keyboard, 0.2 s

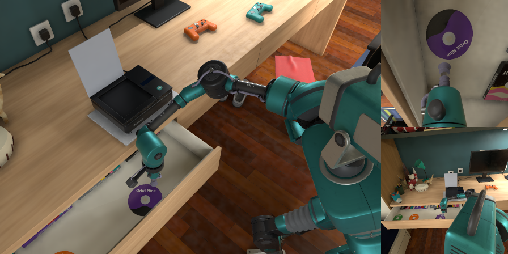R -107 954 500, -5 99 -10, -90 0 45, 40. Camera 1026, 1 79 61, 100 -2 0

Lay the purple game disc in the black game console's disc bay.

> f14 s2 i2 l1
